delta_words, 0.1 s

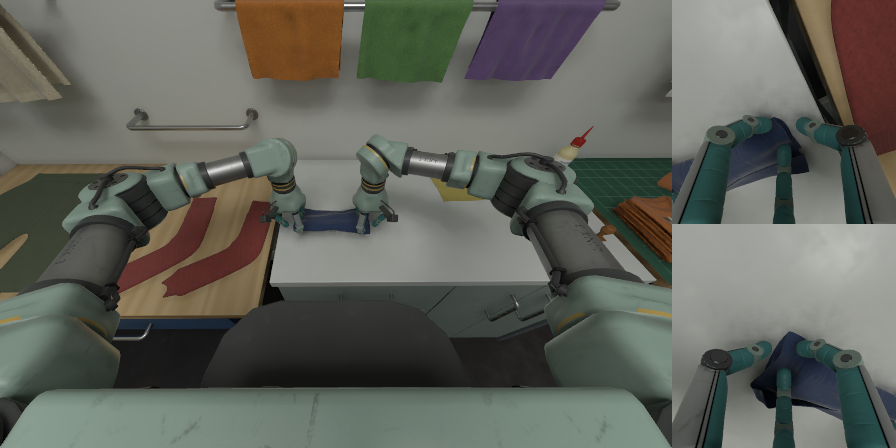R 93 536 423, 1 100 0, -100 1 -2, 33, tips 0 -25 147, 21 12 147, -21 12 146. L -127 536 422, 2 100 -1, -100 2 -2, 32, tips 0 24 146, 21 -12 147, -21 -12 146. Base. Head 0 52. Camera 973, 0 79 62, 100 0 0

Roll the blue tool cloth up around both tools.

R down 1 open 1t500500500i500500500m498501501 L down 2 open 1t500500500i499500500m500500500 B500500500
